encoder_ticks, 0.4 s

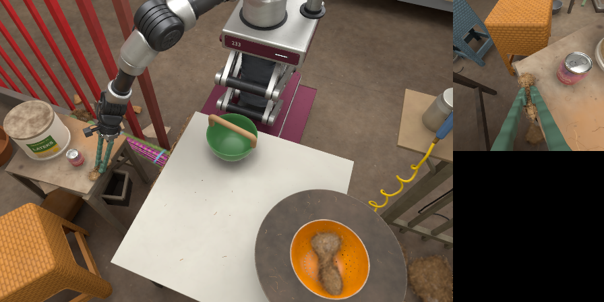R joints 26 86 -20 69 -61 -27 -120, 652 -392 470, 57 -14 -81, -24 -97 0, 2. Torso joints 55. Camera 1014 253 1519, -49 -20 -85, -37 93 0
2342,3028,1824,2831,1351,1737,685,2,55

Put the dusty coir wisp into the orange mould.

2328,2991,1820,2875,1358,1732,678,4,56
